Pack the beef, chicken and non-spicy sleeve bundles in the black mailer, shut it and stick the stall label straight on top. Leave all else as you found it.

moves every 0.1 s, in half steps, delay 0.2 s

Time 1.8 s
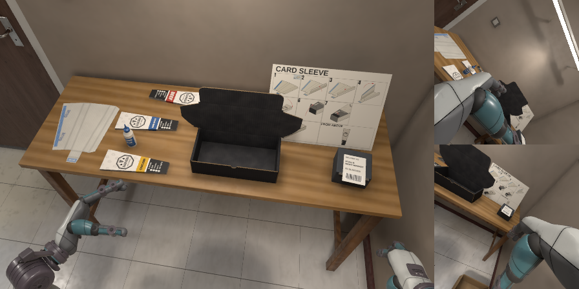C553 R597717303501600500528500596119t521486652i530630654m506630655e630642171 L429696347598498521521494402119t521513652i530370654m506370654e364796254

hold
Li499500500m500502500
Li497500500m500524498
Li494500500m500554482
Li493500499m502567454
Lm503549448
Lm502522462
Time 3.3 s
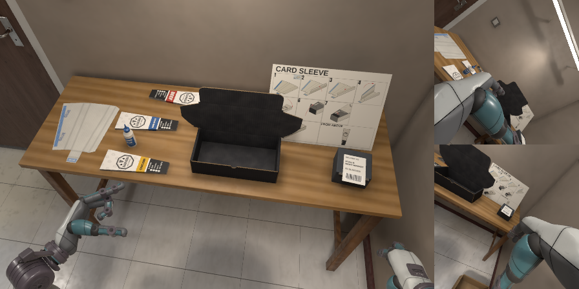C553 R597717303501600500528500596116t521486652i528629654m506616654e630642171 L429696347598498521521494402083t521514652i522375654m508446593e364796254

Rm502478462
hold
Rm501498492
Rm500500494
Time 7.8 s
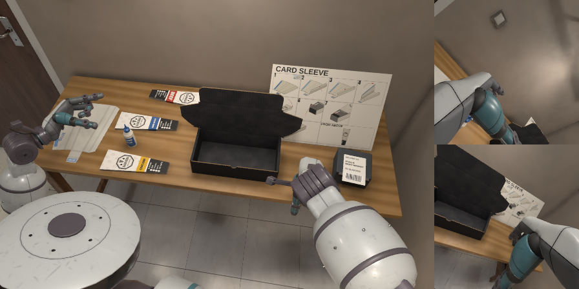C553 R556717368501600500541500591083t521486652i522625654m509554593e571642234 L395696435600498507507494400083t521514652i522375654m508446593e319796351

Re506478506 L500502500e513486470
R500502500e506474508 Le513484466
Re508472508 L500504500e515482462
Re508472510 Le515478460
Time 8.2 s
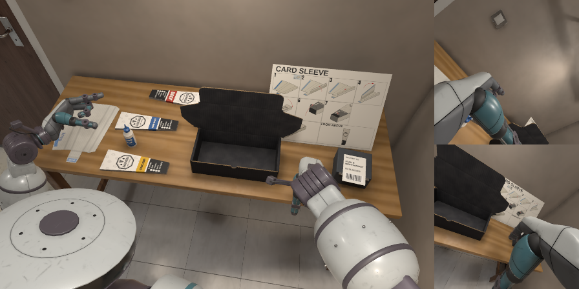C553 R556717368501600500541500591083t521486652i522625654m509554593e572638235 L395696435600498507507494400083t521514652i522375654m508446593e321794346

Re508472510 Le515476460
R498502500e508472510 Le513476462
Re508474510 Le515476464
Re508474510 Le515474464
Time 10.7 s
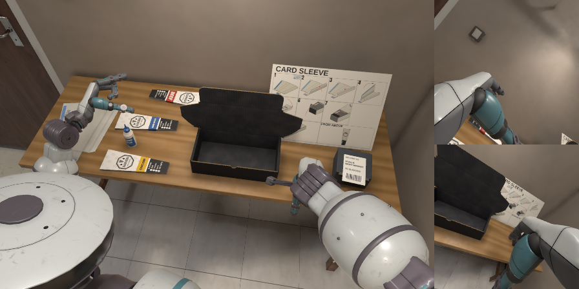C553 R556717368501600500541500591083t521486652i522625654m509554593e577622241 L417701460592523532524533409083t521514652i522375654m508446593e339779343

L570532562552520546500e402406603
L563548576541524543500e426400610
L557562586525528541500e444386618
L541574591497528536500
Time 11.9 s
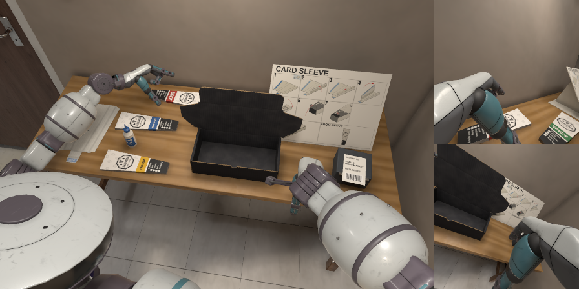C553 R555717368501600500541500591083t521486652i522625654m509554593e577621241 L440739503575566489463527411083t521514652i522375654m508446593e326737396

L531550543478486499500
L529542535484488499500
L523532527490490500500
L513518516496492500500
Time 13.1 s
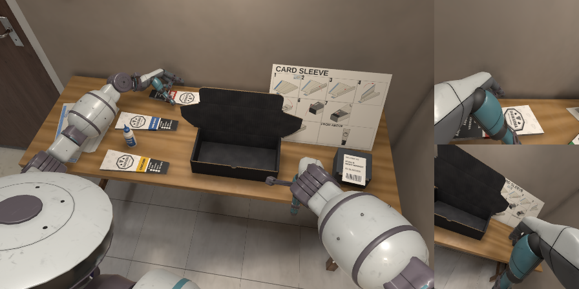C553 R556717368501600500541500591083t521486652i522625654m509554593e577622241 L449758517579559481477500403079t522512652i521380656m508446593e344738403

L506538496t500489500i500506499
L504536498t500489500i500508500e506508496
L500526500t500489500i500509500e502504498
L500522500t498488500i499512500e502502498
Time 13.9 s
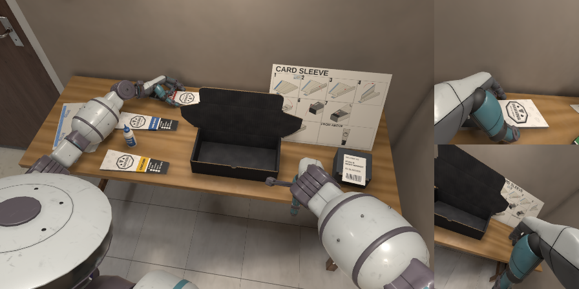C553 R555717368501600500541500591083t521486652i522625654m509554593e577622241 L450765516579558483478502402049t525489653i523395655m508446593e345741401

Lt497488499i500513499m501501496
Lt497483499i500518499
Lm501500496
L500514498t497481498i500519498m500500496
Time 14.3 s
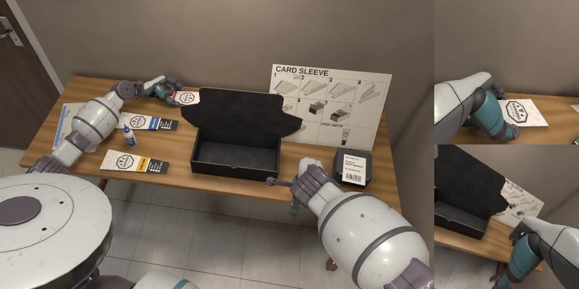C553 R555717368501600500541500591083t521486652i522625654m509554593e577622241 L450765516579558483478502402045t526487653i523397655m508446591e345741401

L502506496m500500496
L504486494
L506464492496498502500m500500496
L510430490
L517406485500498500500t502482498m500500496
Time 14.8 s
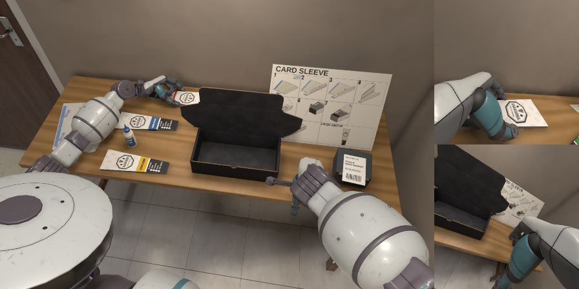C553 R555717368501600500541500591083t521486652i522625654m509554593e577622241 L451765515579559482478501403043t523486653i522398655m509446586e344741401

L521396477500498500500
L523396475500496500500m500499497
L525398471e483472515
L525400467500498500500e485470516
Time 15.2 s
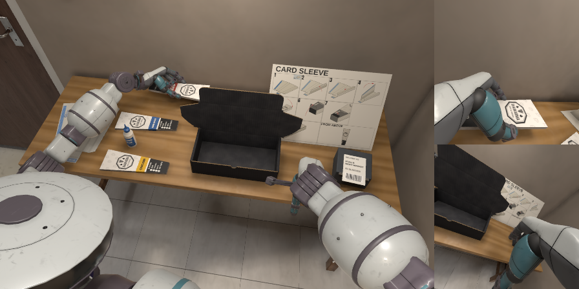C553 R555717368501600500541500591083t521486652i522625654m509554593e577622241 L454748512579559484480500402044t522486653i521399655m509446581e341736403

L523398463500498500500
L525400459
L523402457500498500500
L524406453
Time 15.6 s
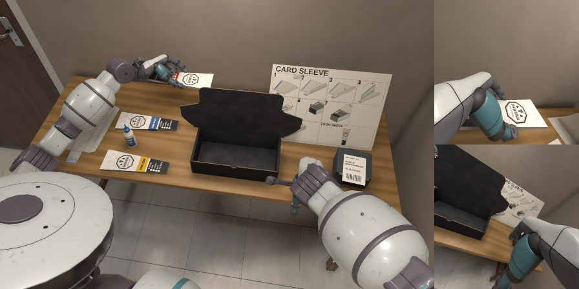C553 R555717368501600500541500591083t521486652i522625654m509554593e577622241 L459727506579559486482500402044t523486653i521399655m509445580e338731406

L524406447500498500500
L524410443
L524414437e501474516
L524416433498500498500e503474516
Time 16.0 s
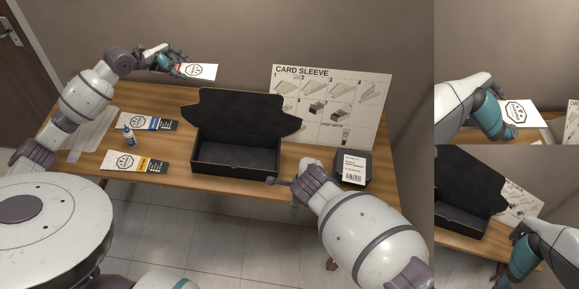C553 R556717368501600500541500591083t521486652i522625654m509554593e577622241 L464707496580559487484500401044t523486653i521399655m509445579e338726408

L524422427
L527426423500500500500
L529436417
L529442411500500500500
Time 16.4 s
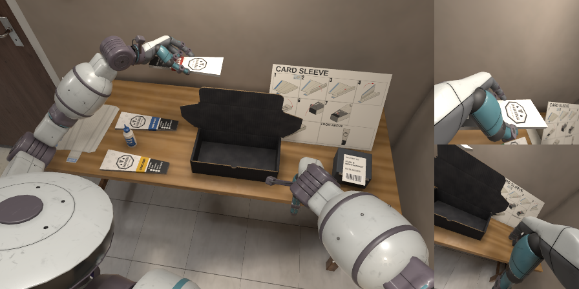C553 R555717368501600500541500591083t521486652i522625654m509554593e577622241 L469689482580559487485500401044t523486653i521399655m509445579e339721412

L529456407
L529466403
L533484399e520500505
L535500399
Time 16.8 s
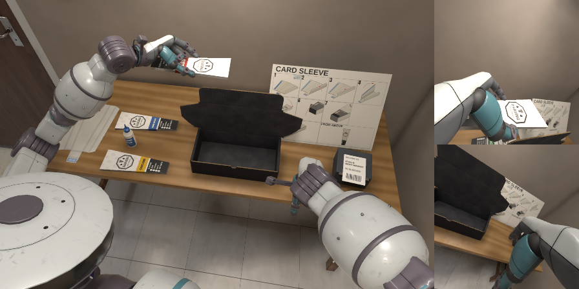C553 R556717368501600500541500591083t521486652i522625654m509554593e577622241 L476677464580559489486500401044t523486653i521399655m509445579e343719414

L537520403
L539538407t503482498m500499499
L541556417
L540568427
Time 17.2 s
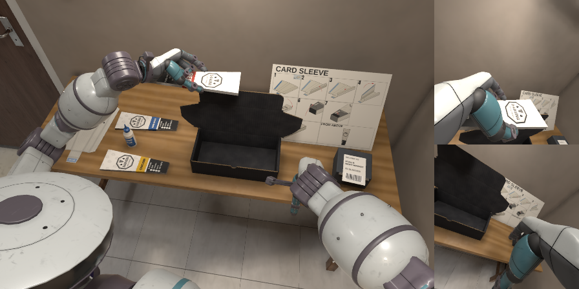C553 R555717368501600500541500591083t521486652i522625654m509554593e577622241 L483677443580559488485500401044t523486653i521399655m509445579e348721414

L542580439e519550475
L544586451500504500500e515550472
L543592463e513554466
L543598473e513556462
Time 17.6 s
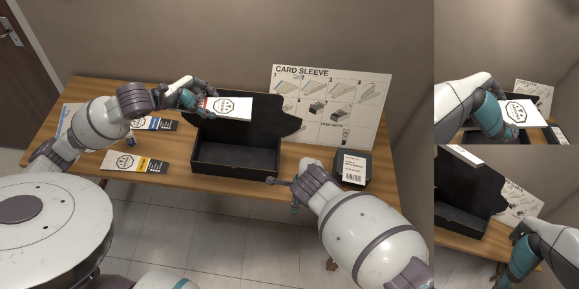C553 R556717368501600500541500591083t521486652i522625654m509554593e577622241 L491690428580559488485500401045t525486653i521399655m509444579e353730410

L543600483e511552462
L544602493t500482498e511550462
L544600503e511546464
L544598509e513540466
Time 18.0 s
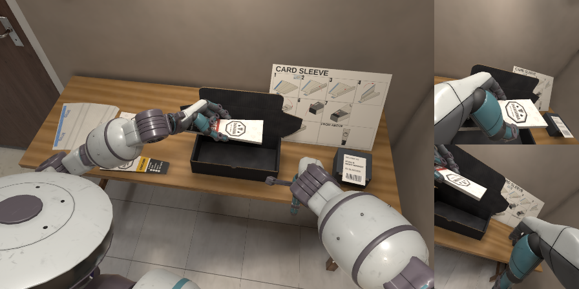C553 R555717368501600500541500591083t521486652i522625654m509554593e577622241 L501710421580559487483500401045t525486653i521399655m509444579e356742403

L539590517500500500500e513534470
L535580521e513528476
L527560521e511520484
L520542515500500500500
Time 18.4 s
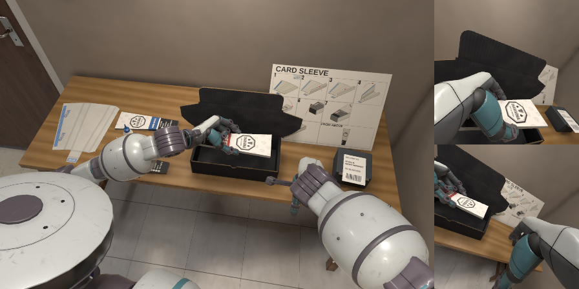C553 R556717368501600500541500591083t521486652i522625654m509554593e577622241 L510730423579559486483500401045t524486653i521399655m509444579e358750396

L510520508
hold
hold
hold
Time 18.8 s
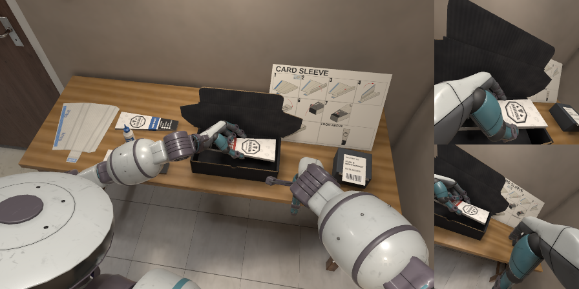C553 R556717368501600500541500591083t521486652i522625654m509554593e577622241 L514740426579559486483500402045t524486653i521399655m509444579e360753394

hold
L500516506500502500500
L500536510500504502500
L500556508502504510500
L502562502503502518500e502494506
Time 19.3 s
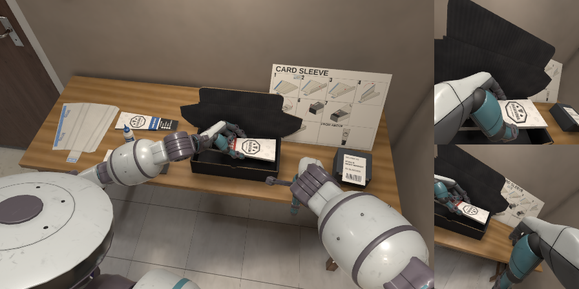C553 R556717368501600500541500591083t521486652i522625654m509554593e577622241 L514741427579559486482500402045t524486653i521399655m509444579e360753393

L502562500503500520500
L502554500503500518500
L500544500
L500534500502500504500
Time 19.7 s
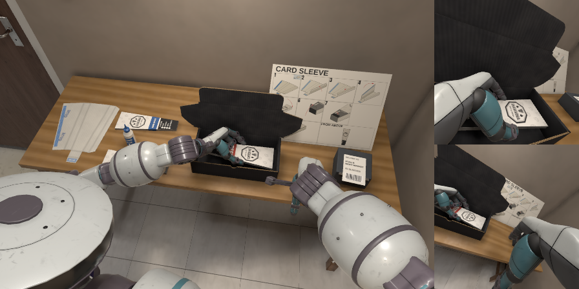C553 R555717368501600500541500591083t521486652i522625654m509554593e577622241 L514753428573567485481500402045t524486653i521399655m509444579e360753394

L500530498
L500528498
L500518500
L500506500
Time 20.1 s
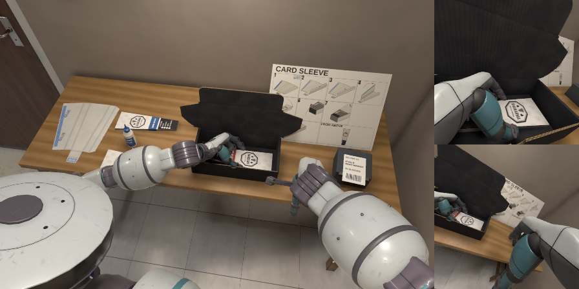C553 R555717368501600500541500591083t521486652i522625654m509554593e577622241 L514762428570571486480500402045t524486653i521399655m509444579e361755392

hold
hold
Rt500503501i499496501 L500502500t500491500i501509500e498494506
Rt500506501i499493500 L500504500t500499500i500500501
Rt500510501i500495500 Lt500501500i500499500
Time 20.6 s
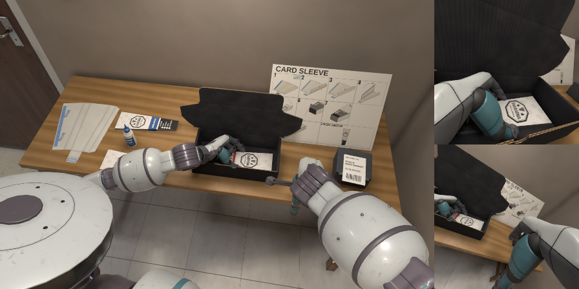C553 R555717368501600500541500591083t521486652i522625654m509554593e577622241 L514764428570570486481500402045t524486653i522399655m509444579e360756391

R498500500500498502500t500511500i500498499 L500500500
R492500492502496506500t500505500i500497500 L500484500t501500500i499499500
R485498483506492512500t500504500 L502458502t500501500i499499500
R469496475511486518500t500508501i500491501m500500498e500548434 L502430500t500504500i500495500m500500501
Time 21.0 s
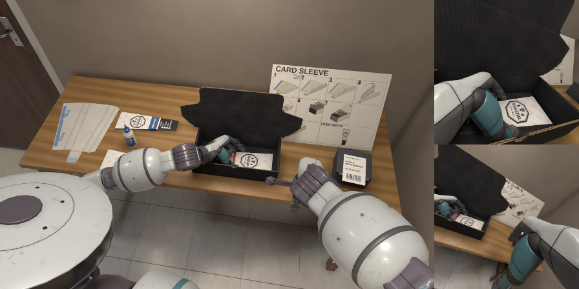C553 R555717368501600500541500591070t522496653i521619655m509554593e577622241 L514764428570571486480500402048t524489653i522397655m509444579e360755392

R453494470517480523500t500502500i500500499m500500499e486516435 L496418496t498507500i500493500m500501506e511470530
R437494472525476529500t500505500i500497500e474492439 L474418491498498500500m500500507e491470526
R425494477531474533500t500498500i500503500m500500501e476494443 L446428488498496500500t498503500m500500507e467476515
R416496487539476535500e486520449 L418448485496494500500m500500507e438484504
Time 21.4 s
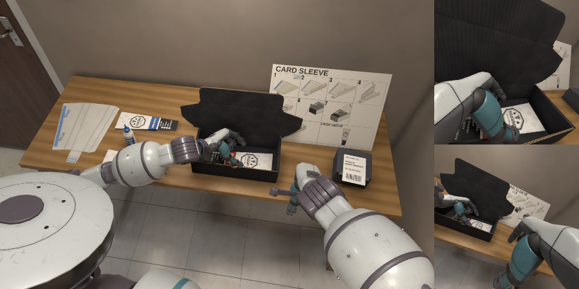C553 R549717364488599507531497595060t522503654i521612655m509554592e576628230 L514752427570571486481500402053t524492653i521393655m509444580e362751396

R418498495543480537500i500502500 L408464485498494500500m500501506e422486497
R440502502535488531500 L426480489498496500500m500501505
R460506507521494521500 L452490496498498500500m500501503
R470508509514496514500 L468496501
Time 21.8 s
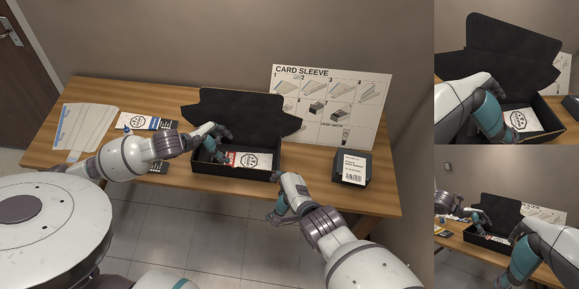C553 R531715362463589527517478596063t522501654i521615655m509554593e573631220 L499740424570570488485498401057t522495653i521390655m509445590e351747397

R474506509514498514500 L470496501
R472504507514498514500 L468494499498498500500
R470504507514498512500 L466494497
R472504507512498512500 L468496501
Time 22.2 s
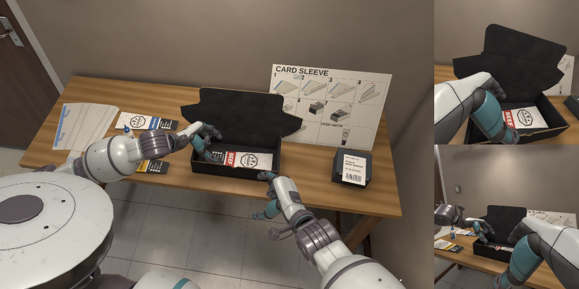C553 R523716364451579537518468593063t522501654i521615655m509554593e576644217 L491738424571570488486498401057t522495653i521390655m509446593e343746396

R476506511508498510500 L476498501
R480508511504498508500 L480498503500498500500e478488501
R482508511504500506500 L482498505e478488501
R480506509504500506500 L480496503e480492499
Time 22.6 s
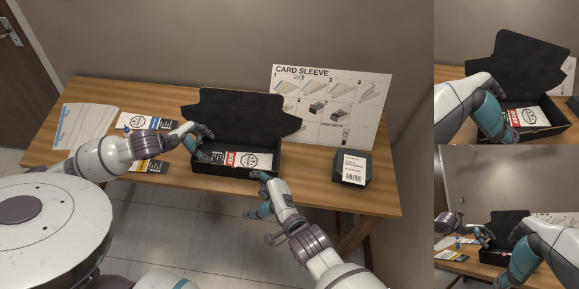C553 R517716366444571542519462590063t522501654i521615655m509554593e577657216 L485737423571569488487497401057t522495653i521390655m509446593e337745394

R478506511504500506500 L480496501e480494495
R478508511504498508500 L480498501
R480506511 L482498503
R480510511502500506500 L482502503498498500500
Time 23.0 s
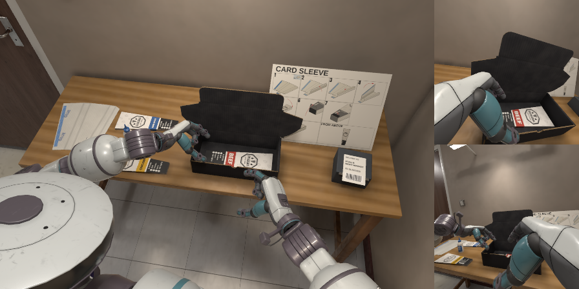C553 R513718368441568543521461590063t522501654i521615655m509554593e579666217 L481736424571570489488497401057t522495653i521390655m509446593e332743394

R480508511502500506500 L480498503
R480508509504500506500 L480498503
R469514517502498508500 L472496509
R438528544500496510500 L441498522498498500500e434470488
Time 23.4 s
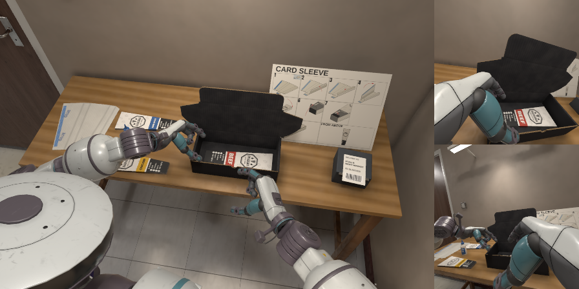C553 R509719371437565544521460589063t522501654i521615655m509554593e580670221 L477736425571569489489496401057t522495653i521390655m509446593e328742393

R412544569496496512500 L415502539498498498500e405454479
R399550583490494508500e537548661 L408506559498498498500e399446477
R399550585486494502500e526532673 L415510573498500498500e413446479
R399550583486496500500e514524679 L429512582498500498500e433450484
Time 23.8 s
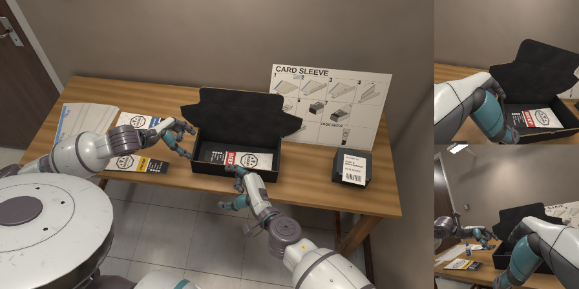C553 R497723379432560542522462590063t522501654i521615655m509554593e585677237 L466735429572569490490496401057t522495653i521390655m509446593e316737390

R397552579484498499500 L441518590500500496500e450458488
R395548574486498500500 L449522594500502496500
R392548570486498502500 L451524596500502496500
R388544566488500504500e459548653 L451524596500502496500
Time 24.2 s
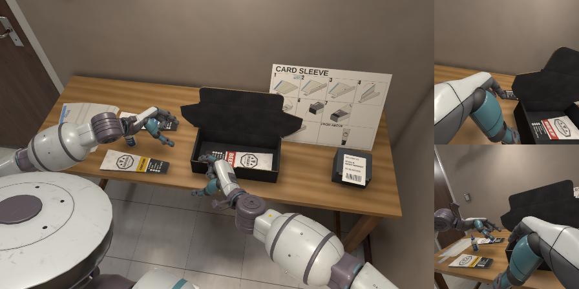C553 R475734395430563533519472594063t522501654i521615655m509554593e588683274 L451738445573568489490495401057t522495653i521390655m509446593e302726387

R384542562488502508500e449552644 L449524594502504494500
R384540560488504512500e437560634 L441524588502504494500
R384542558488506514500e432566622 L431528578502502494500
R386540556488506512500e424566611 L420528565502502492500
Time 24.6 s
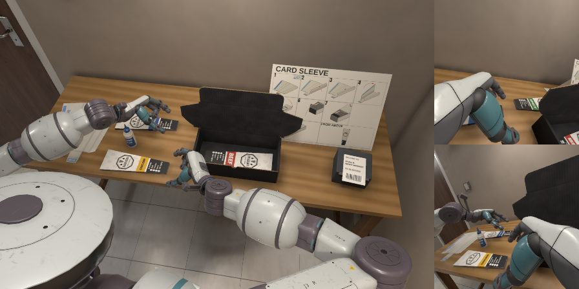C553 R452744409428564526519482597063t522501654i521615655m509554593e580692306 L440743465575565487487496401057t522495653i521390655m509446593e297721387

R394536554488508512500e423560597 L410526551502502492500
R410528547488508510500e429548580 L409526533502500492500
R429524538490508508500e440538562 L419528517502500494500
R451516530492506504500 L446528506502500494500
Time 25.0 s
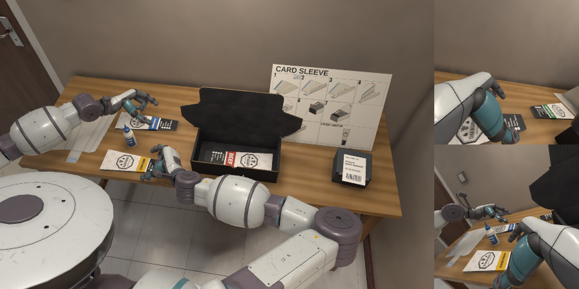C553 R427752420423560523523493597063t522501654i521615655m509554593e564704329 L424748479577562487484498401057t522495653i521390655m509446593e291714384

R469512523494506502500 L470524501
R486506514 L488518498
hold
hold
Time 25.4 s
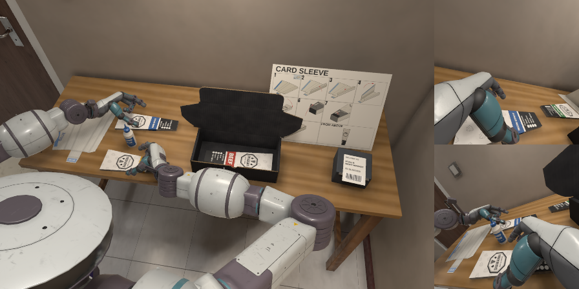C553 R415755426422558522527500596063t522501654i521615655m509554593e554710340 L412754481580559487484500401057t522495653i521390655m509446593e285711379

hold
hold
R492514506500498500500
R486528512500496500500
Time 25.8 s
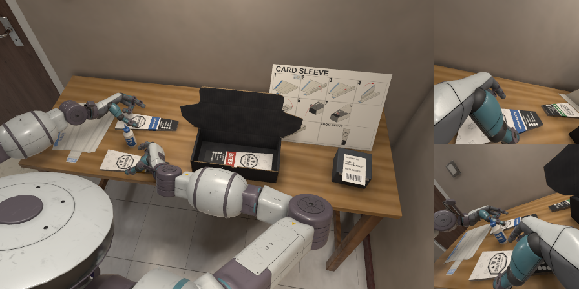C553 R415756427422558522528500596063t522501654i521615655m509554593e553710340 L411754481580559488485500401057t522495653i521390655m509446593e285711379

R486534512500496500500e484516509
R492530508e488514506
R494528504
R496528502500500500500
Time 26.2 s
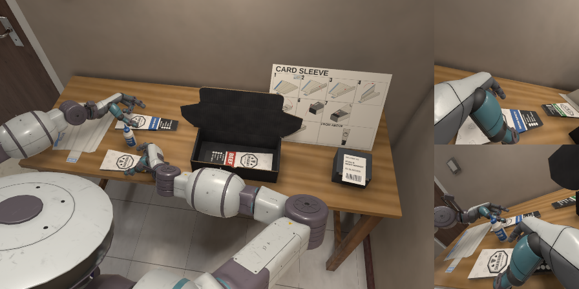C553 R413760429422559521526501597063t522501654i521615655m509554593e551713342 L411754481580559488485500401057t522495653i521390655m509446593e285711379

R496526500
R496526500
R496526500
Rt499503500i500497500
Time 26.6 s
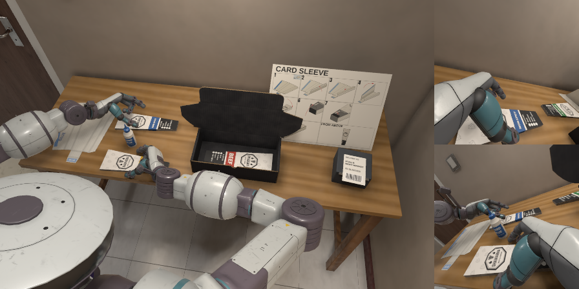C553 R412764429422559521526499597063t522501654i522615655m508554593e549716341 L411754481580559488485500401057t522495653i521390655m509446593e285711379

Rt498510501i500491501m501500497
Rt498516501i500484501m501500496
Rt498516500
Rt497514500i499486500m500500496
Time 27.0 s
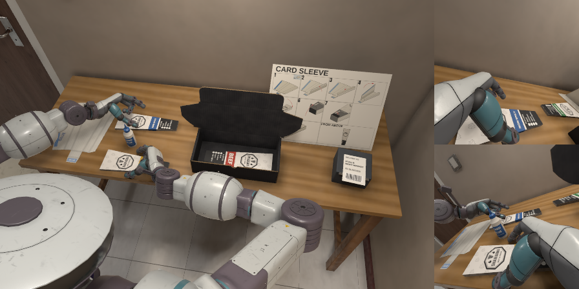C553 R412765429423559522525498597062t524502654i523614655m508554592e549717341 L411754480580559488485500401057t522495653i521390655m509446593e285711379

Rt497513499i499487499m500500496
R496518498t497514499i499487499
R498510498t497516498i499487498m501500496e500496502
R504490496t497517498i499486498
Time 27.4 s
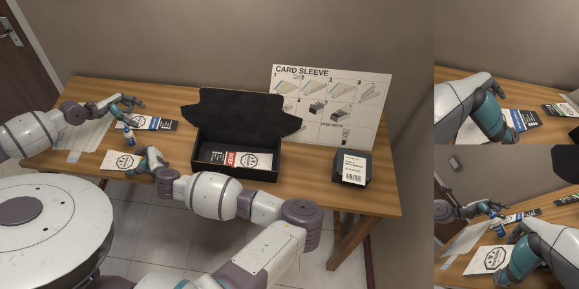C553 R412765429422559522525497597048t525511654i524602656m508555588e549717341 L411754480580559488485500401057t522495653i521390655m509446593e285711379

R514468492t498519498i500484498m501500496
R533438485t500520498i501482498m500500496e536448489
R549418480e551426482
R563416478500498500500t502519498m500500497e559418468
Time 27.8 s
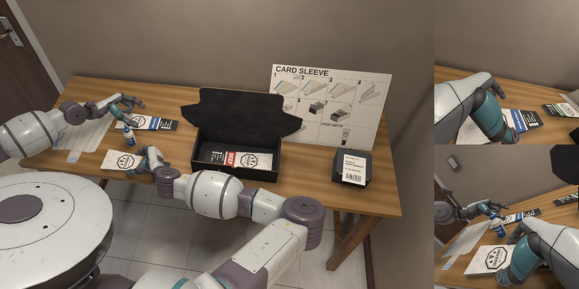C553 R413762429422559521525500597045t522513654i522601655m509556584e551714341 L411755481580559487485500401057t522495653i521390655m509446593e285711379

R573422480e561416458
R587432485e564418446
R594444489498498502500e562422436
R602460495e558428430
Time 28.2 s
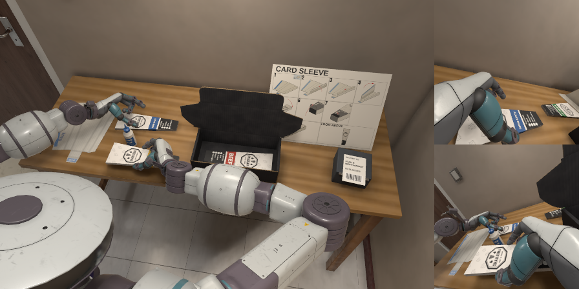C553 R425746424422559521525499597045t522514654i521601655m509556580e562699335 L411754481580559488485500401057t522495653i521390655m509446593e285711379

R608474500500498500500e550434430
R612488504e544442429
R612496510e536448435
R612502510e530452439
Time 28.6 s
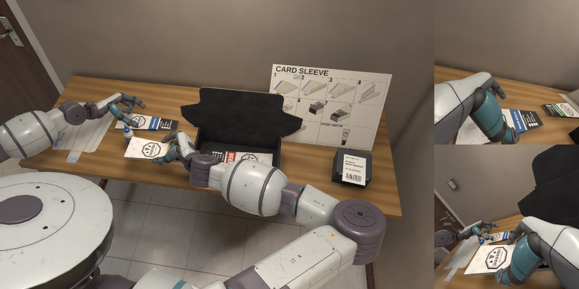C553 R446737423421558520525500597045t522514654i521601655m509556580e574685321 L411754481580559488485500401057t522495653i521390655m509446593e285711379

R610508510e524450449
R610508508e522448451
R610508506e515446458
R612504504500502500500e511444462
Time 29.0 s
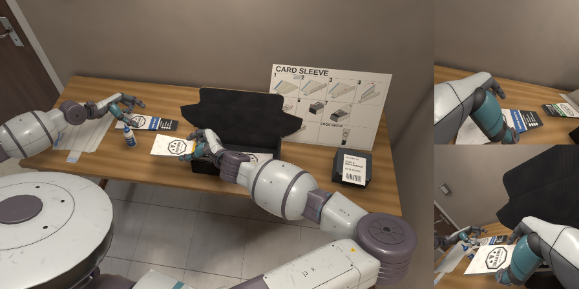C553 R469737425421558520524500597045t522514654i521601655m509556580e581675309 L411754481580559488485500401057t522495653i521390655m509446593e285711379

R610504502
R602508499
R592508499
R572508500
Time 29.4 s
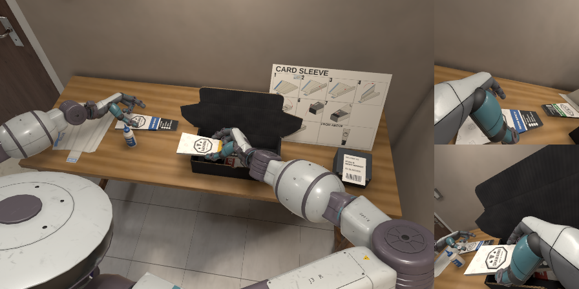C553 R492738427421558520525500597045t522514654i521601655m509556580e584664300 L411754481580559488485500401057t522495653i521390655m509446593e285711379

R548508502
R524506501
hold
hold
